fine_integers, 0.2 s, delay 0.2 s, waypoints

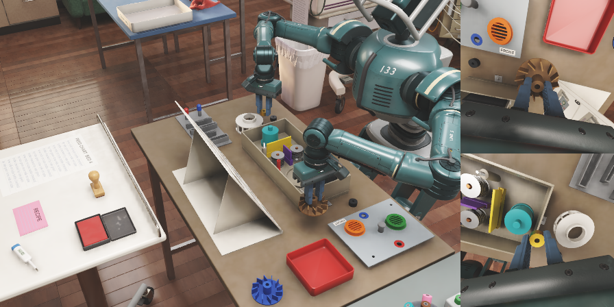R 355 -252 132, 1 0 -100, 52 -86 0, 23. L 461 208 132, -1 0 -100, 100 0 -1, 21. Base. Camera 1068 1013 1008, -34 -74 -59, -90 44 -4
35500,-25243,13236,30247,8405,82,2337,46064,20788,13207,-22139,-22250,81,2083,0,0,0

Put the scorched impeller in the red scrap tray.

35518,-25242,13248,30234,8554,46,0,51034,30312,11207,-22198,-22213,60,70,-17,-6,1
